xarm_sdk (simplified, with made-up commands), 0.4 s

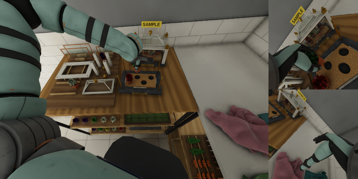R 428 -302 286, 0 0 -100, 98 20 0, 81, tips 13 -10 103, 18 89 104, 3 90 105. L 530 167 122, -1 1 -100, -97 -24 1, 31, tips 13 -17 104, 21 -60 105, 6 -61 105. Base. Head 20 47. Camera 157 25 491, 50 24 -83, 34 -94 -6
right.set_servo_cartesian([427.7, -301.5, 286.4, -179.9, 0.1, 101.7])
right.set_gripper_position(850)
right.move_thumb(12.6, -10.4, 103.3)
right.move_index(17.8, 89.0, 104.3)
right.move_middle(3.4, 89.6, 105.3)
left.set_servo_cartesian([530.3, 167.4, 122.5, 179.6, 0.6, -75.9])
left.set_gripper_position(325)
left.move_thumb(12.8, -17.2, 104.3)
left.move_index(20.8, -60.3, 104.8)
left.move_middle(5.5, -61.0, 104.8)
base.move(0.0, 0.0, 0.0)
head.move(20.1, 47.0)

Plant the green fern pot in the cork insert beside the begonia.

right.set_servo_cartesian([427.4, -300.3, 286.8, -180.0, 0.1, 101.7])
right.move_thumb(12.6, -10.3, 103.3)
left.set_servo_cartesian([531.0, 167.1, 77.7, 179.7, 0.0, -75.5])
left.set_gripper_position(167)
left.move_thumb(13.8, -31.9, 101.3)
left.move_index(19.7, -53.2, 103.3)
left.move_middle(5.3, -53.8, 102.7)
head.move(20.0, 47.0)
